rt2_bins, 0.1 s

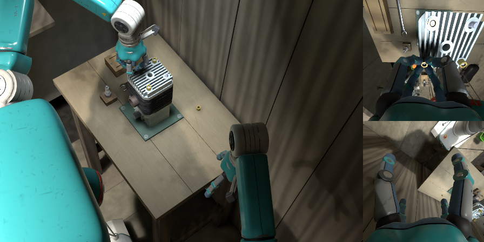R 453 -159 318, 0 0 -100, -1 100 0, 126, tips 0 -73 123, 72 0 123, 0 72 123, -72 0 123. L 389 312 236, 0 0 -100, 84 -55 1, 8, tips 0 13 121, 11 0 121, 0 -9 120, -11 0 122. Base. Camera 94 -497 1399, 26 43 -86, 89 -45 4

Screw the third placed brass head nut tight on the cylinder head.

0 128 128 128 128 128 128 0 128 128 128 128 128 128 128 128 128 128 128 128 128 128 128 129 128 83 255 128 128 128 128 128 128 128 128 128 128 128 128 128 128 128
